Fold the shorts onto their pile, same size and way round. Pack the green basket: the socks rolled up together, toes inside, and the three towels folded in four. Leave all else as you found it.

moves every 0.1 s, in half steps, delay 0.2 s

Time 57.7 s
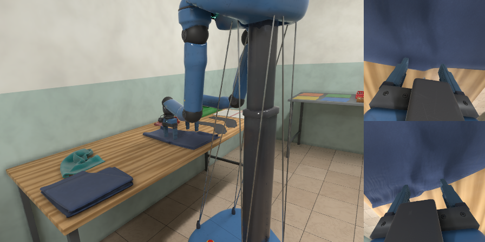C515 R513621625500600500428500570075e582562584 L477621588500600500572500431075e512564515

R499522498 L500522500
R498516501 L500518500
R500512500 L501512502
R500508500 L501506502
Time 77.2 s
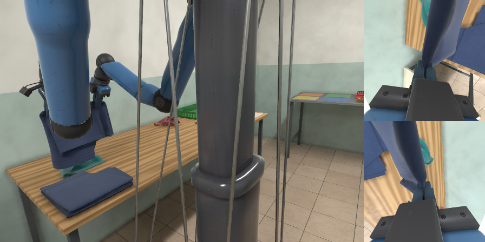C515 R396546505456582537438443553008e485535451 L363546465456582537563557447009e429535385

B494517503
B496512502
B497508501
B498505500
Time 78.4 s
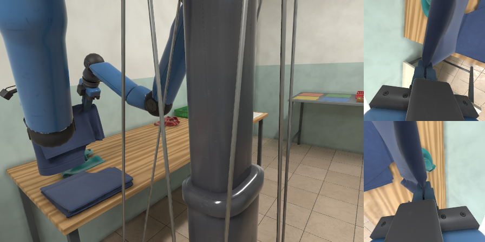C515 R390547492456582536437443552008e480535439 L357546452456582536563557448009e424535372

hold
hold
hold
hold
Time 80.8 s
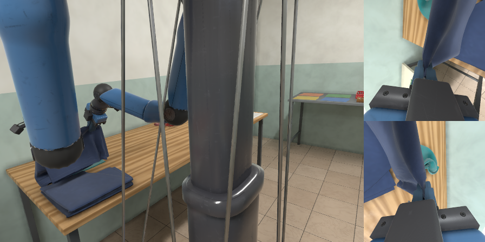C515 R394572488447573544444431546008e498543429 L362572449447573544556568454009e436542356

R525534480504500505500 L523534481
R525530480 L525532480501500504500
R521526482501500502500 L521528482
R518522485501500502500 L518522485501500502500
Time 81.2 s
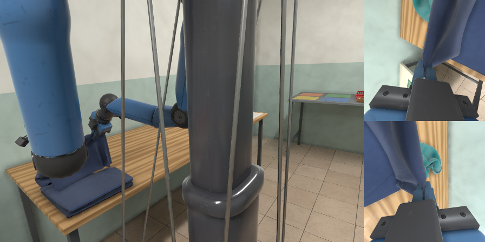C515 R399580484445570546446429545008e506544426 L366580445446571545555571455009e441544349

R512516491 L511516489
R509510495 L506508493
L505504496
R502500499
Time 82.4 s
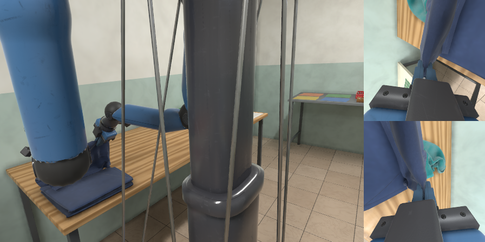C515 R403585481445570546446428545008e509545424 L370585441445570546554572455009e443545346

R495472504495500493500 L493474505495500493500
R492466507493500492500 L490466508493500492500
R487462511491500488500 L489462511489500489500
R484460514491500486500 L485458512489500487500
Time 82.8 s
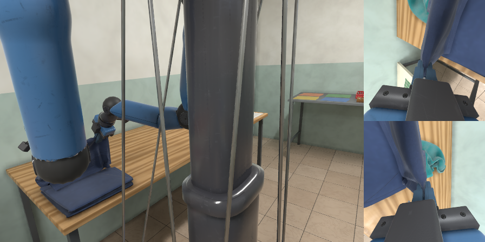C515 R402580482448574543443432547008e506544426 L369580442448573543557568453009e441544349

R484460514489500487500 L481458513489500487500
R482462515489500487500 L482464515489500487500
R480466516489500487500 L482468515489500487500
R480470516489500487500 L480470516489500487500
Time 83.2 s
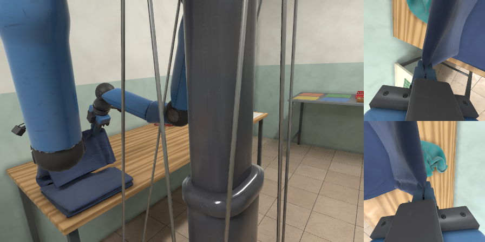C515 R398572485455581537438441551008e498543430 L366572445455581538562559449009e436542356

R479474518489500487500 L477472519488500485500
R475476520489500487500 L473476521488500485500
R472476523488500485500 L472478523489500487500
R470478524488500485500 L472478523489500487500
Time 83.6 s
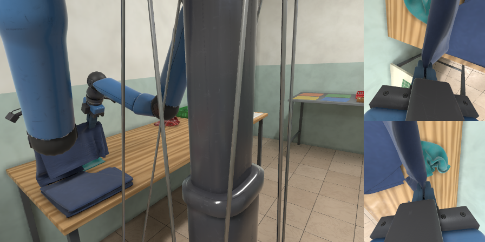C515 R393566489464589529432454556008e482537438 L360566450465589529569545443009e425536370

R469480524488500485500 L469478524486500486500
R469482526488500485500 L469480526488500485500
R473484525489500487500 L472484523491500486500
R479488518492500490500 L477490517492500490500
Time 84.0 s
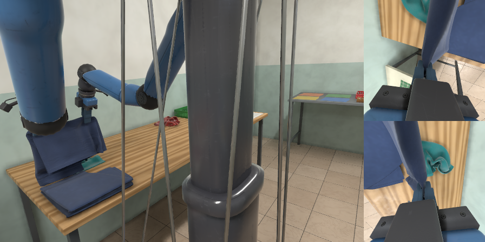C515 R386562495475595521427468560008e469527447 L353561456475595521573532440009e415527382

R485492512495500493500 L483492513493500494500
R490494508496500495500 L490494508497500497500
hold
L500496500500500500500
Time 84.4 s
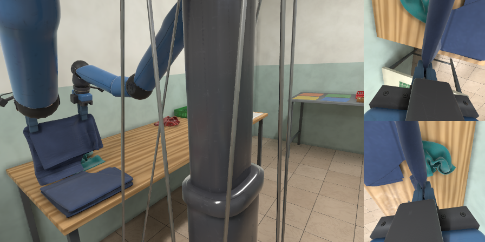C515 R382560499481597516425475562008e462520452 L349560459481597516575525438009e409519388

hold
hold
hold
hold
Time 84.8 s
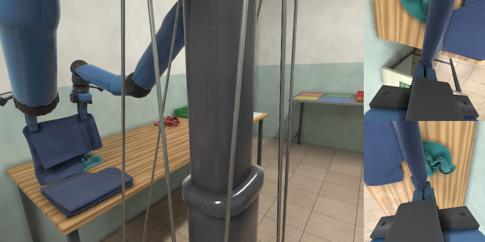C515 R382560499481597516425475562008e461520452 L349560459481597516575524438009e408519388

hold
hold
hold
hold
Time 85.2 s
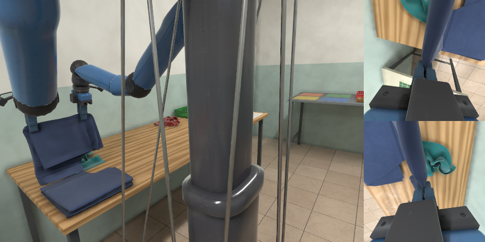C515 R382560499481597516425475562008e461520452 L349560459481597516575524438009e408519388

hold
hold
hold
hold
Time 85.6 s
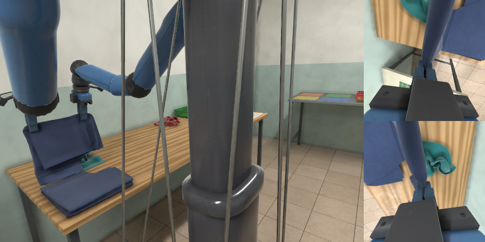C515 R382560499481597516425475562008e461520452 L349560459481597516575524438009e408519388

hold
hold
hold
hold
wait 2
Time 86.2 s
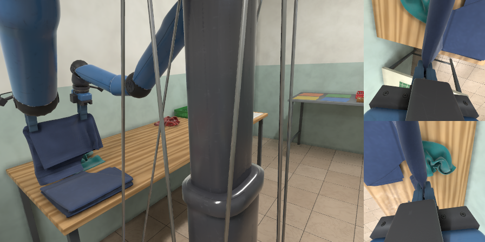C515 R382560499481597516425475562008e461520452 L349560459481597516575524438009e408519388

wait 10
R502506499 L503506497
R503514497 L505514496
R509522495 L506522493
R512524491 L511524489
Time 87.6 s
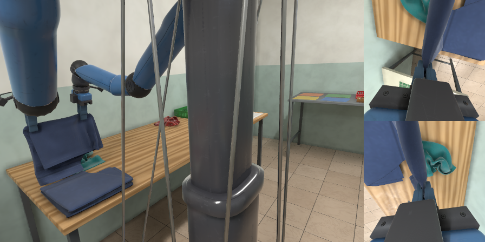C515 R382561499481597516425475562008e462520452 L349561459481597516575524438009e409519388

R521522482 L523524481
R531520474 L531520476
R534522472 L534522472
R533524473 L533524473
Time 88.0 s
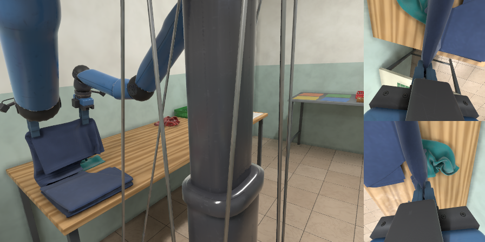C515 R385567496481597516425475562008e467525448 L353567456481597516575524438009e413525383

R528530477499500498500 L528532477
R523536481 L523536481
R523536481 L523534481
R527530479 L524530478
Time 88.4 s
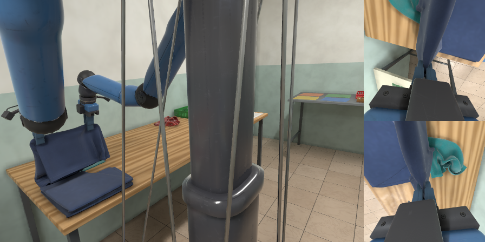C515 R392573490481597515425476562008e473531444 L359573451481597516575525438009e418530378

R530524476501500502500 L528524477
R531520474 L533522473501500502500
R534518472501500502500 L534518470
R534516472503500501500 L534516470501500502500
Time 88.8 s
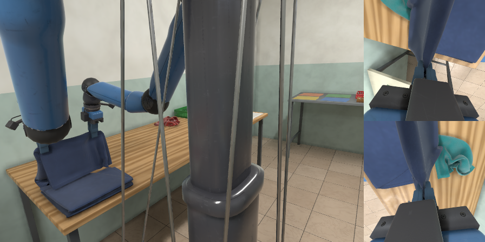C515 R397579486481597516425475562008e478534441 L364579447481597516575525438009e422534373

R531512474503500501500 L531514476501500502500
R527508479501500502500 L525510480503500501500
R519506487 L518504485503500501500
R511504489500500500500 L511502489501500502500
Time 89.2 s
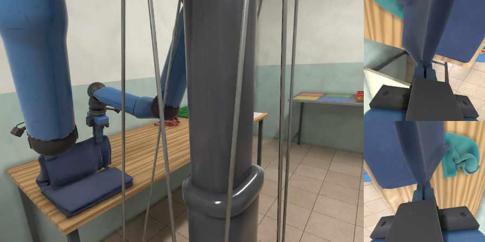C515 R405583480479596517426473561008e489540435 L372583440479596517574527439009e430539364

R506500493
L502498499
hold
hold
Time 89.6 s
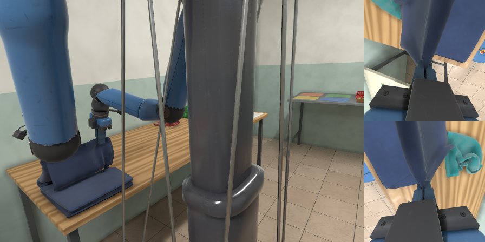C515 R407584478479596517426473561008e490540434 L374584438479596518574528439009e431540363

R500498500
hold
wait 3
R505502496501500502500 L503502497
R509506495 L508506493501500502500
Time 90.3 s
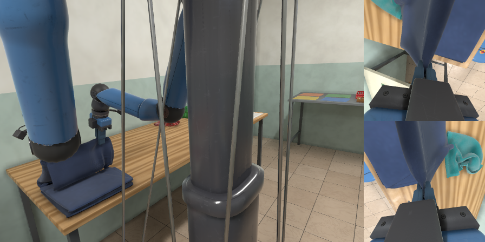C515 R407584478479596517426473561008e490540434 L374584438479596518574528439009e431540363

R513512489503500503500 L515512488503500503500
R518516485504500505500 L518516485504500505500
R523520481504500505500 L521520482505500507500
R523522481507500506500 L523524481507500506500
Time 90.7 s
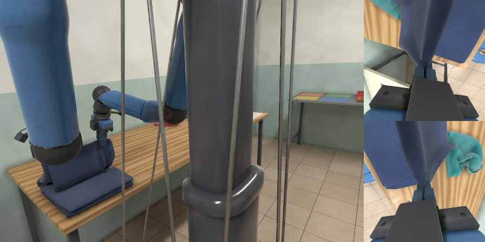C515 R409587476476595519426470561008e495542431 L377587436477595519574530439009e434542359

R523524483507500508500 L523526481507500508500
R523526483507500508500 L523524481505500509500
R521526482507500508500 L523526481505500509500
R521526482507500508500 L521526482507500508500
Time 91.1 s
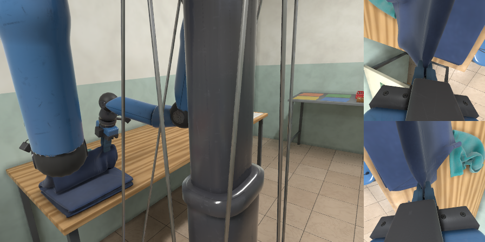C515 R414591472472593523428464559008e502544428 L381592433472593523572536441009e439543352

R522526483507500508500 L520526484508500510500
R520528484508500510500 L520528484508500510500
R520528484509500512500 L520528484510500509500
R520528484509500512500 L519528482511500511500
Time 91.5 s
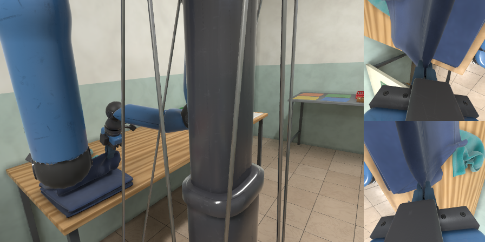C515 R418598469466590528431456557008e511545423 L385598429466590528569544443009e444545344

R518528485509500512500 L518528485509500512500
R518530485509500512500 L518530485509500512500
R519530487511500513500 L518530485511500513500
R519528487511500513500 L516528486511500513500
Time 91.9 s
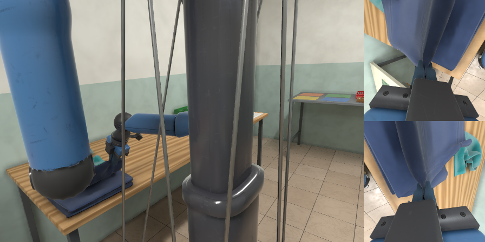C515 R423605465458584535436445553008e523545419 L390605425458584535565555447009e450545334

R516528486511500513500 L516530486509500514500
R517530487511500513500 L516530486511500513500
R517530487512500515500 L514530486512500515500
R515528488512500515500 L514528486512500515500
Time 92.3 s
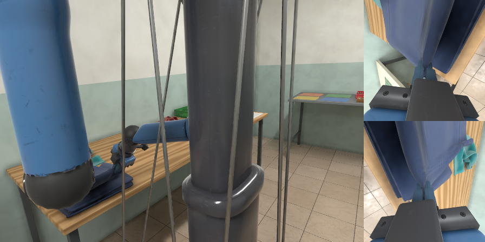C515 R426611462451577541441436549008e528544418 L393611423450577541559564451009e452544328

R513526489511500513500 L513524489511500513500
R512520491511500511500 L510520492509500512500
R508514493507498508500 L507514495507500508500
R505510496504498505500 L505510496504500505500
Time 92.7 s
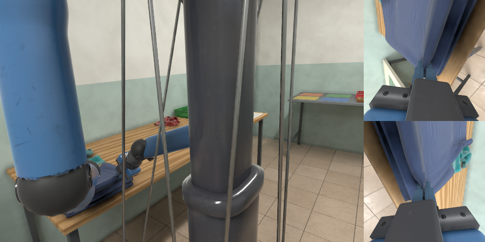C515 R429617460443566548449425542008e533543418 L396617420442566547551575458009e453544324

R504506499501500502500 L503506497
hold
L501504497499500498500
hold
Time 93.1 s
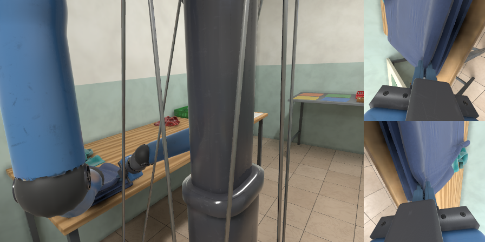C515 R430618459440564548450423540008e534543418 L397618420440564549549577460009e452544323

R502502499
R502502499499500498504 L501504497499500498509
R502500499 L501500497
R502496499500502500518 L501498497497500499517
R502490499 L503494497
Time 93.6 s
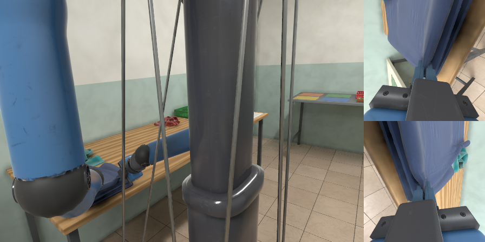C515 R430618459440564548450423540010e534543418 L397618420441563550549577460010e452544323

R507492495 L507494491499498496503
R513488489499500498500 L513492484
R523486481497500497500 L524488478497500499500
R531484474 L531486476497502499500
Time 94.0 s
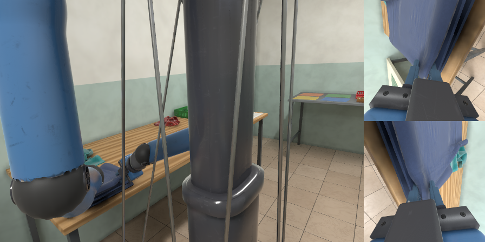C515 R431616458441564549451423541026e537543418 L398616418441564549550577460027e453543320

R534486472499500496500 L534486472497500497500
R527484479496500495500 L525484476495500493500
R517480489493500492500 L513480484493500492500
R514474497488500485500 L503474486489500487500
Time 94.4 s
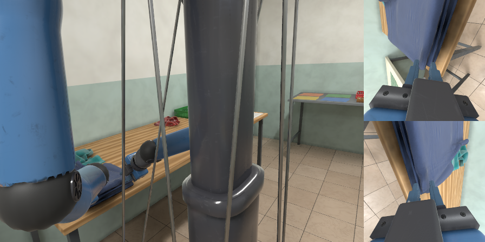C515 R438613453443567547448426543026e544541419 L405613413443567547552574457027e453541313

R511468502484500480500 L496468484484500480500
R508466505482500479500 L492466484483500478500
R509466507482500479500 L490466485483500478500
R507468508485500482500 L488468485485500482500
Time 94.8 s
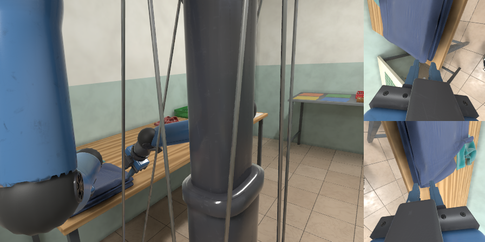C515 R441606453453579539439438550026e545540416 L405606409452579539561562450027e456541312

R502472510488500485500 L487472488486500484500
R499474513488500485500 L482474492488500485500
R496474517489500487500 L477474496489500487500
R492476518491500486500 L473476497489500489500
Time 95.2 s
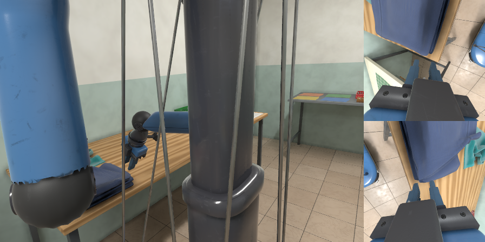C515 R441600455463588530432452556026e540542414 L402600406463588531568548444027e458542317

R489476521491500488500 L470476499489500489500
R488478524491500488500 L468478499489500489500
R486480525492500490500 L466480500492500490500
R485484523495500491500 L467484502493500492500
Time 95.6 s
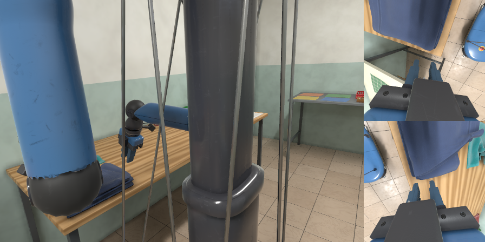C515 R439594459471593523428463559026e530544416 L395594406472593524572537441027e456544325

R486488520495500493500 L471488502
R490490512 L480490503497500497500
R495494508499502498500 L487494500
R497496503 L496496500
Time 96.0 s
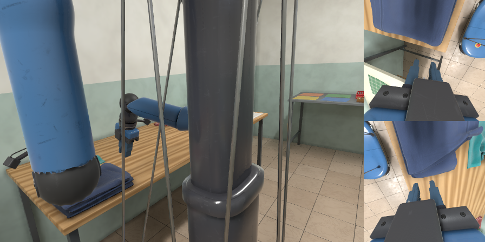C515 R436592464475595520426468560026e524545418 L389592406475595521573532440027e453545331

R498498501500500500500
hold
L500500500
hold
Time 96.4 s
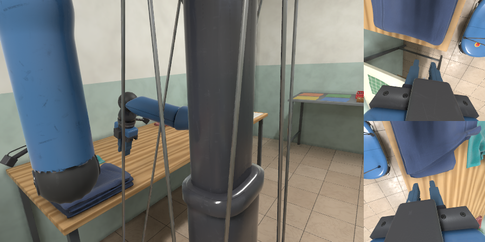C515 R436591464476595520427469560026e522545419 L388591406476595520573531439027e452545333

hold
hold
R500500500 L499500503
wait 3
R491500499
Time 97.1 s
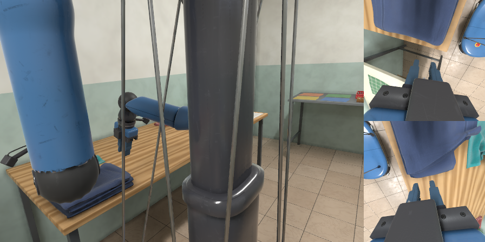C515 R436591464476595520427469560026e522545419 L388591407476595520573531439027e452545333

R482502498501500502500
R471502496503500503500
R460502496504500505496
R451504495504500505500
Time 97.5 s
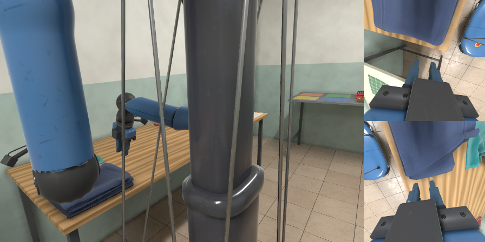C515 R433592464475595520427468560026e520545419 L388591407476595520573531439027e452545333

R447506496504500505494
R445506497504500505500
R448508498504500505500
R446510499504500505500
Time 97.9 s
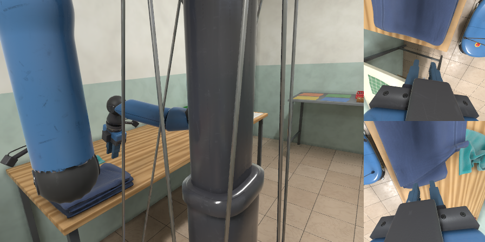C515 R422593463472593524428464559026e514545422 L388591407476595520573531439027e452545333

R447510501502500506494
R449510502502500506500
R449512502503500503500
R450512504503498503500
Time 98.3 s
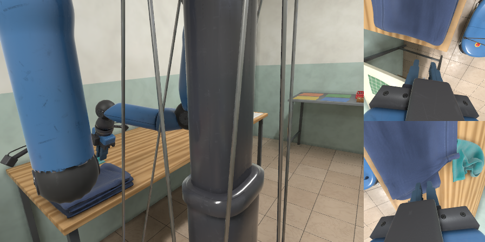C515 R409596463468591526430459558014e504544425 L388591407476595520573531439027e452545333

R451512505501500504496
R451514505501500504500
R452514507
R450514510503500501500
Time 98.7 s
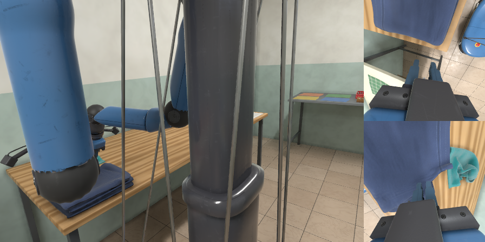C515 R398599464466590528430457557010e495542427 L388591407476595520573531439027e452545333

R447516511503500503500
R443518513
R443520513501500502497
R445520514501500502500
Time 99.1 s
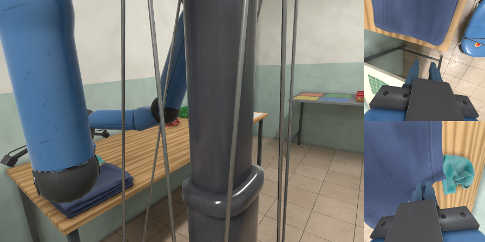C515 R387602466465589529431455556010e486539429 L388591407476595520573531439027e452545333

R452524514501500502490
R456526514
R463526514501500502500
R473528512
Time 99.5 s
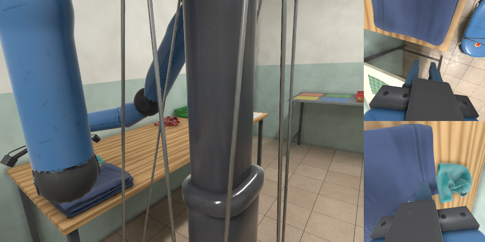C515 R374608470464589530432454556000e469531433 L388591407476595520573531439027e452545333

R488532513
R506528523
R523520532
R532512539
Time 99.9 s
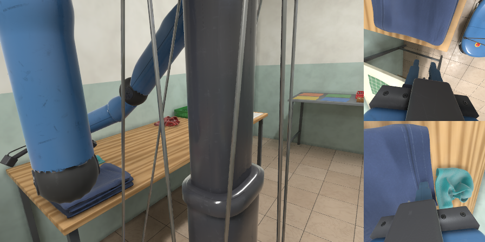C515 R370614472464588530432453556000e460524436 L388591407476595520573531439027e452545333

R534506541
R530508534
R522512526
R513510519
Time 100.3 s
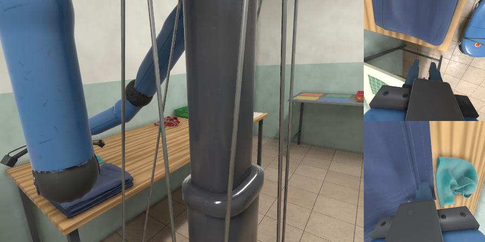C515 R378617482464588529432453556000e465527440 L388591407476595520573531439027e452545333

R509510512
R506508504
hold
hold
